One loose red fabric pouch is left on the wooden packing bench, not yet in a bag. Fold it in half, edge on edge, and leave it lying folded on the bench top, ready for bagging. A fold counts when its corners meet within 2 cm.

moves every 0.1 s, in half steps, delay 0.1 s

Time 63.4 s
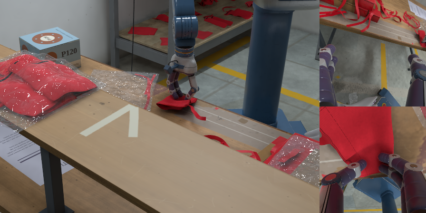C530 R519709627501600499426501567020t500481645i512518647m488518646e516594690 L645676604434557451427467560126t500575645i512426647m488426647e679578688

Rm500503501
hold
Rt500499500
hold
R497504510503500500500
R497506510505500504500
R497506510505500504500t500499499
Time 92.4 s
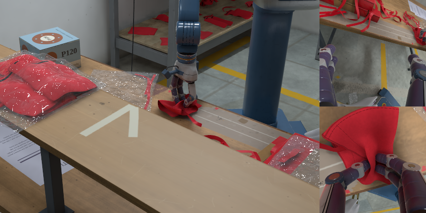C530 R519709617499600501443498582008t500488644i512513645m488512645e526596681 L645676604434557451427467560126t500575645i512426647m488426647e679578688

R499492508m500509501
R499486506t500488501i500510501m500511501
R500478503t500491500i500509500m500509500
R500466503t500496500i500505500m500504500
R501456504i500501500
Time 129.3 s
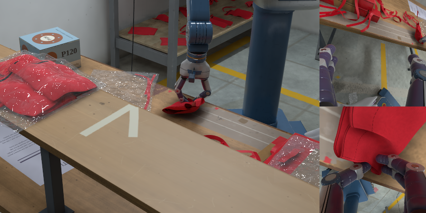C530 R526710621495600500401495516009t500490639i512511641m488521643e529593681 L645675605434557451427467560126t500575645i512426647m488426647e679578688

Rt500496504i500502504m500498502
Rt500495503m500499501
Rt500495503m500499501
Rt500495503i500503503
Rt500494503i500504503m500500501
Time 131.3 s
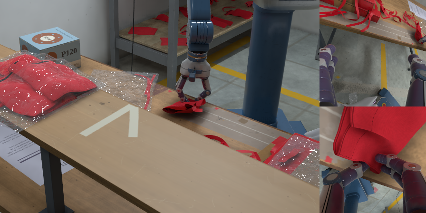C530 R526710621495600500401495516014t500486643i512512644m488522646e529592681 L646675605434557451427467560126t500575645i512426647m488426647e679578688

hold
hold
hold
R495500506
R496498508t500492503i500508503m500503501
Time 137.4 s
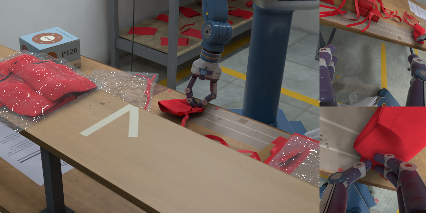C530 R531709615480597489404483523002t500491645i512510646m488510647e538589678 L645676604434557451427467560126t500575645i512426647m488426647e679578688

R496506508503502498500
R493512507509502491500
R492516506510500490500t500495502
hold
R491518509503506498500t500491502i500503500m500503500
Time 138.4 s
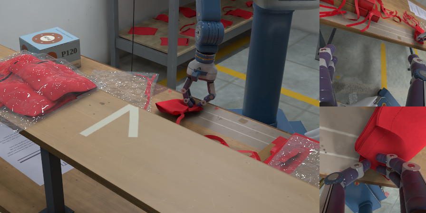C530 R529710616489599495408492539011t500486643i512515646m488514645e534591678 L646675605434557451427467560126t500575645i512426647m488426647e679578688

R489518515500516497500t500479504i500510501m500514502
R489520515502514499500t500479504i500509500m500513502
R489520515503514500500t500477504i500510500m500515502
R490520514503512500500t500477504i500509500m500514502
R492520513503510500500t500478504i500506501m500513503
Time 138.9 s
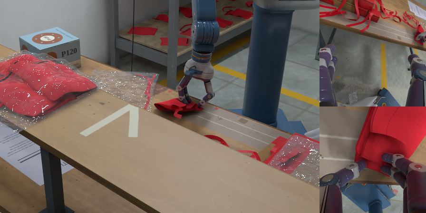C530 R528709617491599495414495550029t500478643i512526646m488523645e532592680 L646675605434557451427467560126t500575645i512426647m488426647e679578688

R494520512t500492503i500501500m500505502
Rt500497502i500498500m500502501
Rt500498502i500497500m500501502
Rt500498502
hold
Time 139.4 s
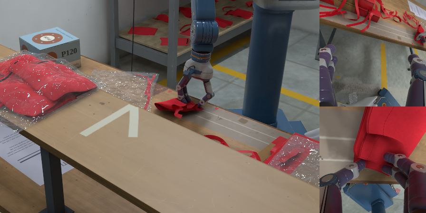C530 R528709617491599495415495552029t500479643i512526646m488523645e531592680 L646675605434557451427467560126t500575645i512426647m488426647e679578688

hold
hold
hold
hold
hold
R494520512500506503500t500497502m500502501
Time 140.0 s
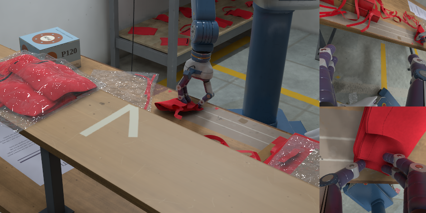C530 R528709617491599495415495552028t500479644i512525646m488523645e532592680 L646675605434557451427467560126t500575645i512426647m488426647e679578688

R490520514498512504500t500496502
R489520515497518507500t500492502i500503500m500506501
R488520518497524507500t500494502i500501501m500504502
R490520517499526506500t500488502i500507500m500511502
R487520516501524504500t500490502i500503500m500509502
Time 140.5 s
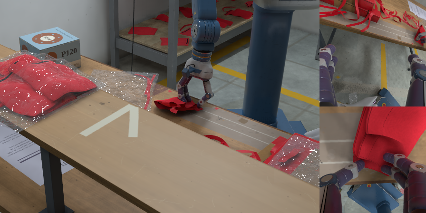C530 R527709619488599493423495563031t500476644i512526647m488522645e531590681 L646675605434557451427467560126t500575645i512426647m488426647e679578688

R489520515501522502500t500484502i500510500m500518502
R489520515501522502500t500483502i500509500m500520502
R488520514502518503500t500482503i500509500m500522503
R490520510502512503500t500482503m500521503
R491520509t500482503m500520503
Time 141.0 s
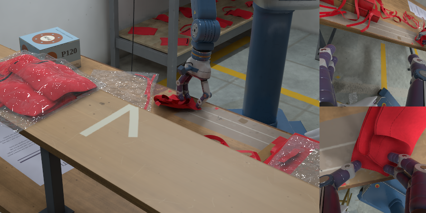C530 R526709620487599494434496575045t500470644i512536646m488529645e530590681 L646675605434557451427467560126t500575645i512426647m488426647e679578688

Rt500482503m500519503
Rt500481503i500501501m500519503
Ri500499501
Rt500481502m500519502
Rt500480502i500497500
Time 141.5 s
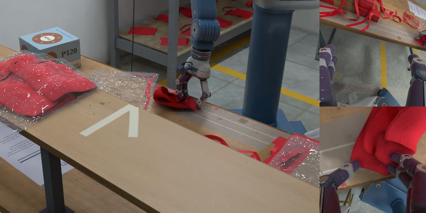C530 R526709620487599494435496576050t500468645i512538647m488533646e530590681 L646675605434557451427467560126t500575645i512426647m488426647e679578688

Ri500497500
Rt500479502i500496500m500518502
Ri500496500
hold
Rt500479501i500497499
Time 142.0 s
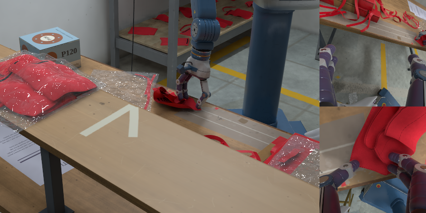C530 R526709620487599494435496576051t500467645i512535647m488535646e530590681 L646675605434557451427467560126t500575645i512426647m488426647e679578688

Ri500497499
Rm500515502
hold
Rt500483501i500499500m500513502
Rt500499500m500502500
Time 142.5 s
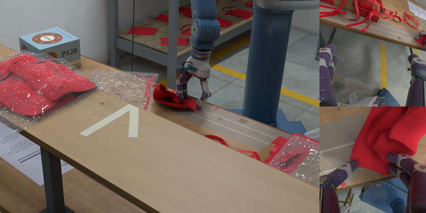C530 R526709620487599494435496576058t500460646i512532646m488537647e530590681 L646675605434557451427467560126t500575645i512426647m488426647e679578688

Rt500504500m500498500
Rt500504500m500498500
hold
hold
hold
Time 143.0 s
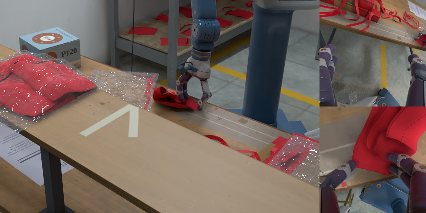C530 R526709620487599494435496576056t500462645i512532646m488536646e530590681 L646675605434557451427467560126t500575645i512426647m488426647e679578688

hold
hold
hold
hold
hold
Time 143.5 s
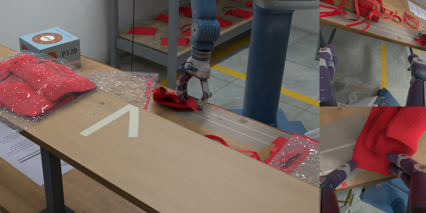C530 R526709620487599494435496576056t500462645i512532646m488536646e530590681 L646675605434557451427467560126t500575645i512426647m488426647e679578688

hold
hold
hold
R496508505503494500500
R496514505504486502500
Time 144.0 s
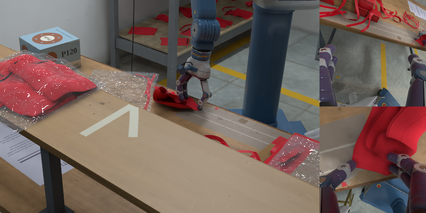C530 R526709620487599494435496576056t500462645i512532646m488536646e530590681 L646675605434557451427467560126t500575645i512426647m488426647e679578688

R501514502502476503500t500502500
R506514501502468503500
R510514497501460502500m500498500
R513514494501456502500t500499501
R511514495501458502500
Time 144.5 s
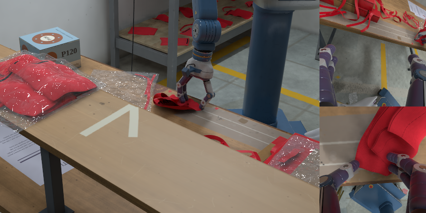C530 R528709617489599491417496556049t500468644i512532646m488536646e532590680 L645675605434557451427467560126t500575645i512426647m488426647e679578688

R511512495501464502500i500499500m500497501
R506508501501478502500t500496501i500498500
R501502504
R499492508i500498500m500498500
R497482510t500497501m500499500
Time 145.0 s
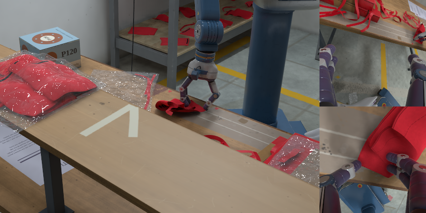C530 R530709615490599489407495537045t500469644i512531646m488532646e534590680 L645676604434557451427467560126t500575645i512426647m488426647e679578688

R497470510
R497460510
R497454510t500498500i500504500m500502500
R497452507
R497468507
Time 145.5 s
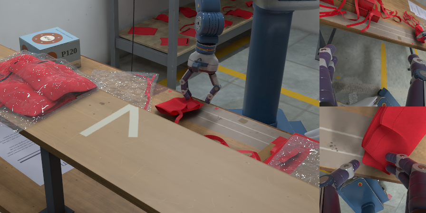C530 R531700615490599489407495537049t500466645i512531646m488533646e532584684 L645676604434557451427467560126t500575645i512426647m488426647e679578688

hold
R496498508
R497498507
hold
L499498506
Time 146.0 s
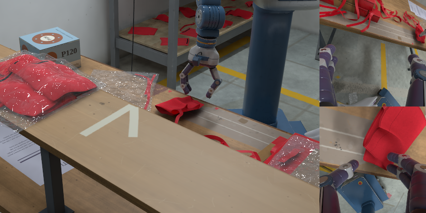C530 R531698615490599489407495537051t500465645i512534646m488534646e532584685 L645676604434557451427467560126t500575645i512426647m488426647e679578688

hold
hold
hold
hold
hold
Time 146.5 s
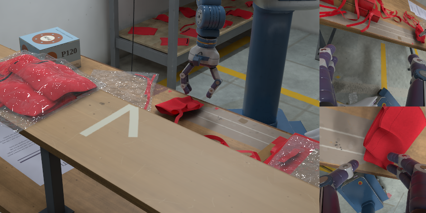C530 R531698615490599489407495537051t500465645i512534646m488534646e532584685 L645676604434557451427467560126t500575645i512426647m488426647e679578688

hold
hold
R489498513502520496500t500504500i500495500m500496500
R484500516504540495500
R480500517505550494500t500504500
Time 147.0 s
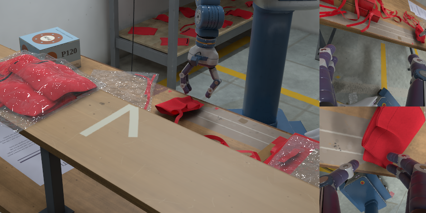C530 R530698616491599492413496549046t500468645i512531646m488531646e531584685 L645676604434557451427467560126t500575645i512426647m488426647e679578688

R480500517508552494500t500504500i500495500m500496500
R480498517507552493500t500504500i500495500m500496500
R480498517505552494500t500504500m500496500
R480500517505552494500i500498500m500499500
R480500517508548494500t500510498i500493499m500493499
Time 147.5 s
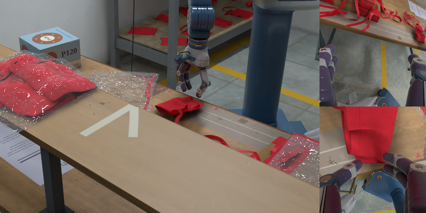C530 R525698618496600500444497583036t500473645i512525646m488527646e528587685 L645676604434557451427467560126t500575645i512426647m488426647e679578688

R488500514505530497500t500503500i500498500m500498500
Rt500508498i500493499m500493499
R496496508t500495501i500503501m500502501
Rt500495501m500502501
R496498508
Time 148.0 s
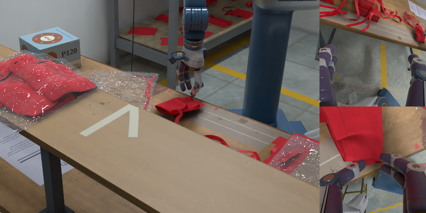C530 R524699619498600503455497589030t500476645i512523647m488524646e527588685 L645676604434557451427467560126t500575645i512426647m488426647e679578688

R499510506501492502500
R501522504500484503500i500501500
R501530504500488503500
R497534507
R496534508
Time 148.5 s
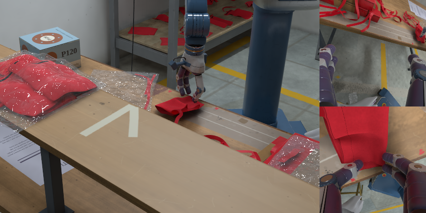C530 R525705619497600503448496585034t500474645i512525647m488525647e529591682 L645676604434557451427467560126t500575645i512426647m488426647e679578688

R496528508
R496522508500500500500
R497516507
R497514510500500500500i500501500
R497512510
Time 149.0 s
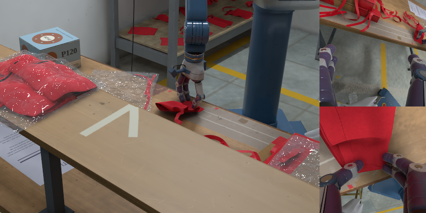C530 R525709618497600502447497585033t500475645i512525646m488525647e529594680 L646675605434557451427467560126t500575645i512426647m488426647e679578688

R496510508t500498501
hold
R497508510t500498502
hold
Rt500497502i500500501
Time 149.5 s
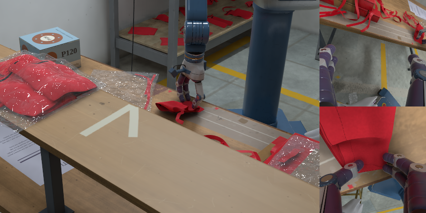C530 R525709618497600502447497585033t500476645i512525646m488525647e529594680 L645675605434557451427467560126t500575645i512426647m488426647e679578688

hold
Rt500496502
R496510508500502497500
R496510508499502496500t500495501
Rt500495501
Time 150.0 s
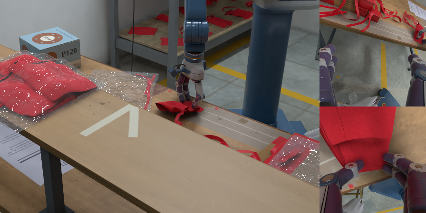C530 R525709618499600500448499585033t500475646i512525647m488525647e528594681 L646675605434557451427467560126t500575645i512426647m488426647e679578688

R497510507t500495501
R497508507
hold
R496508508500500500500
hold
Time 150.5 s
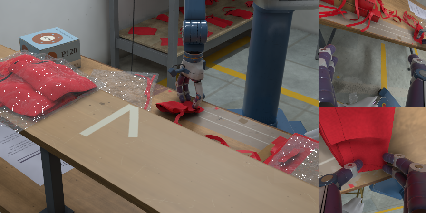C530 R525709618499600500448499585035t500474646i512525646m488525647e528594681 L645675605434557451427467560126t500575645i512426647m488426647e679578688

hold
Ri500500501
R497508507t500497500
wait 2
Rm500499500
Rt500499500
R496508508t500504500i500495500m500495500
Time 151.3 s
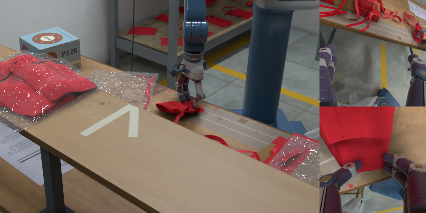C530 R525709618498600500448499585036t500472645i512525646m488525647e528594681 L645675605434557451427467560126t500575645i512426647m488426647e679578688

R495508511t500505500
R494508512m500495500
R493508515t500505500i500496500m500495500
R492506516t500505500i500496500m500495500
R492506516t500506500i500496501m500495500
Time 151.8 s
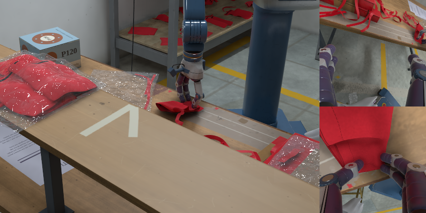C530 R524709619499600500447499585027t500476646i512520646m488519647e527593682 L645675605434557451427467560126t500575645i512426647m488426647e679578688

R492508516t500500499i500496501m500495500
R492508516i500496500m500495500
R492506516i500496500m500495500
R492506516i500496501m500495500
R492506516t500501500m500496500
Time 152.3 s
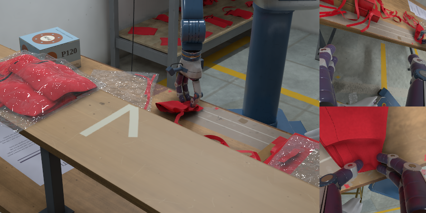C530 R523709621499600500447499585022t500474645i512513646m488513646e525593683 L645675605434557451427467560126t500575645i512426647m488426647e679578688

R492506516t500501500i500497501m500496500
R493508515t500501500i500497501m500496501
Rt500501500i500497501m500496501
R495506511t500501500i500497501m500496501
Ri500496501m500495500
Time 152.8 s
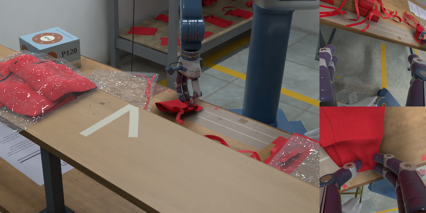C530 R523709622499600500447500585019t500472646i512508646m488507647e524593684 L645675605434557451427467560126t500575645i512426647m488426647e679578688

Ri500496501m500495500
Ri500501500m500495500
Rt500505499i500498499m500498499
Rt500512497i500493497m500494497
Rt500518494i500488495m500490494
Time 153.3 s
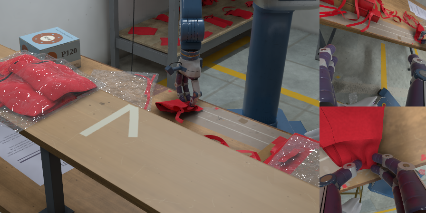C530 R523709622499600500447499585012t500474645i512505646m488502646e524593684 L645675605434557451427467560126t500575645i512426647m488426647e679578688

Rt500518494i500488495m500489494
Rt500513495i500490496m500491496
Rt500511496
hold
Ri500492497m500492496
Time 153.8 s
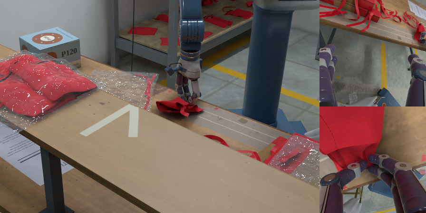C530 R523709622499600500448499585000t500482643i512500644m488498644e524593684 L645675605434557451427467560126t500575645i512426647m488426647e679578688

Rt500512496
hold
Ri500492496m500491496
R500498503t500509497i500497498m500497498
R503494498t500502500i500509501m500510501
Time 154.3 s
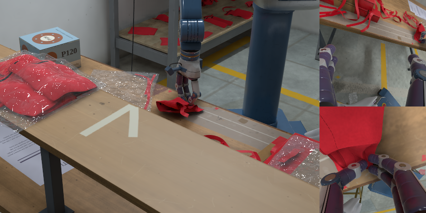C530 R523709621499600500448499585000t500482644i512500644m488498644e524593684 L645675605434557451427467560126t500575645i512426647m488426647e679578688

R505490494t500497501i500519502m500520502
R505490494t500494502i500520502m500522502
R503488498500500500500i500517502
R501486502t500497501i500507501m500508501
R499474506m500502500
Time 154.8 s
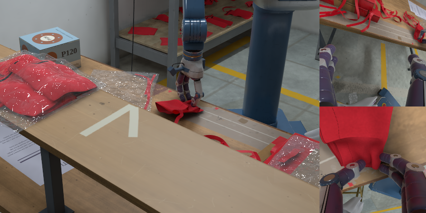C530 R525707619499600500447499585026t500478645i512522647m488521646e527592682 L645676604434557451427467560126t500575645i512426647m488426647e679578688

R497462507
R496450508i500499500
R496448508
R497462510
R496482508
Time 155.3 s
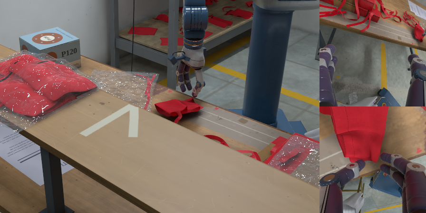C530 R525697619499600500447500585026t500478646i512521647m488521646e526587687 L645675604434557451427467560126t500575645i512426647m488426647e679578688

hold
hold
hold
hold
hold
hold
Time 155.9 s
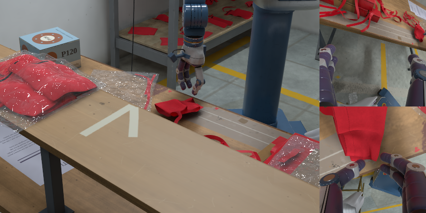C530 R525697618499600500447499585026t500478646i512521647m488521646e526587687 L645676604434557451427467560126t500575645i512426647m488426647e679578688

hold
hold
hold
R475492496500510500500t500496500i500504500m500504500
R452488485501518502500
R440488481501520502500
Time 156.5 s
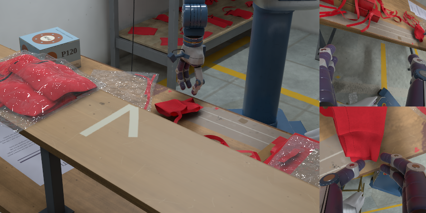C530 R523696617499600500449500586028t500477646i512522647m488521646e525588686 L645676604434557451427467560126t500575645i512426647m488426647e679578688

R439492480501520502500
R442498480501520502500
R445506478501520502500
R445510478501520502500
R449510480500518500500
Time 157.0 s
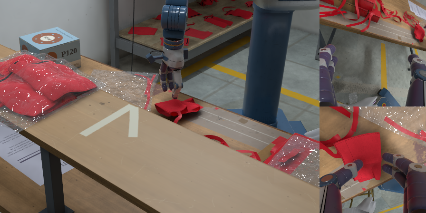C530 R507696609499600502467498594034t500474646i512525647m488524646e525598680 L645676604434557451427467560126t500575645i512426647m488426647e679578688

R466504490
R487498502498504501500
hold
hold
R499508506500504503500
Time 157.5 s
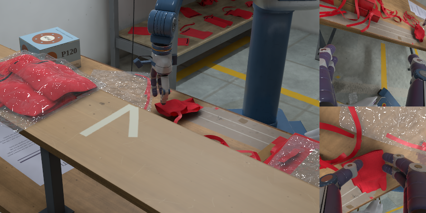C530 R501697606500600502473498596034t500474646i512525647m488525646e525602678 L645676604434557451427467560126t500575645i512426647m488426647e679578688

R498522501498506501500
R500530503498504501500
R500528507
R499526508
R497522510
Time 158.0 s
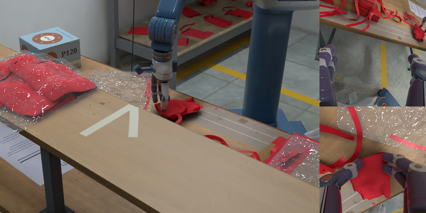C530 R502704605499600501475499597034t500474646i512525647m488525646e526607676 L645676604434557451427467560126t500575645i512426647m488426647e679578688

R497518510
R497514510
R499504508
hold
hold
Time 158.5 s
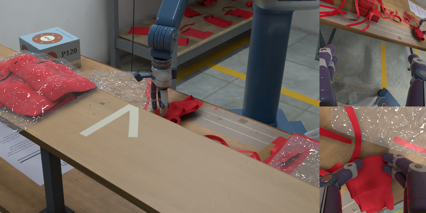C530 R501708604499600501475499597034t500474646i512525647m488525646e527610674 L645676604434557451427467560126t500575645i512426647m488426647e679578688

hold
R498502511m500501501
R498508511
R498512511
R497512510
hold
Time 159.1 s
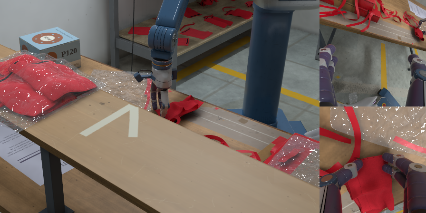C530 R501709605499600501475499597034t500474646i512525647m488524646e527611674 L646675605434557451427467560126t500575645i512426647m488426647e679578688

R499508508
hold
Rm500502502
hold
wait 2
R497508510502502499500
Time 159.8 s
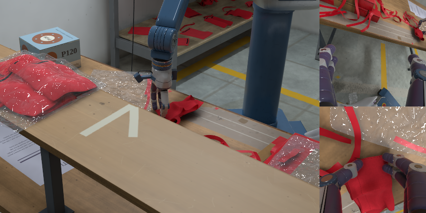C530 R501709604499600501475498597034t500474646i512525647m488525646e527611674 L646675605434557451427467560126t500575645i512426647m488426647e679578688

R497508512t500505500i500495500m500497501
R498508514m500496501
R497508517499500498500t500505500i500494500
R496508515t500505500i500494500m500497501
R496506515t500505500i500494500m500497501
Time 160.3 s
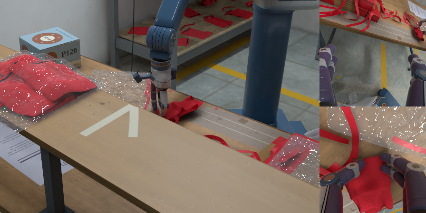C530 R501709606501600503475498597024t500479646i512520647m488520646e527612674 L645675605434557451427467560126t500575645i512426647m488426647e679578688

R496508515t500506500i500494500m500497501
R497508517t500506500i500494500m500497501
R496508518t500507500i500494500m500497501
R494508516t500507499i500494499m500497501
R494508516t500502499i500493500m500496501
